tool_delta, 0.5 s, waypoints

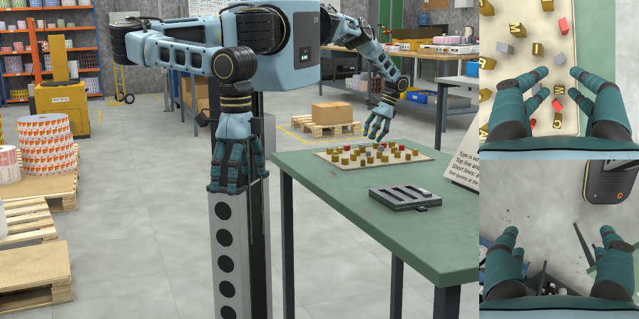R -13 298 1001, 0 100 0, 46 0 89, 112, tips 19 -66 131, 19 66 131, -19 66 131, -19 -66 131. L 498 452 2021, -42 90 -8, -18 1 98, 29, tips 19 23 131, 19 -23 131, -19 -22 131, -19 22 131. Base. Camera 1369, -1 25 97, 100 4 0

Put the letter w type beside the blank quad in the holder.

R500500500t500500500i500500500m500500500r500500500 L490500521500500499501i500500500m500500500r500500500 B500500500
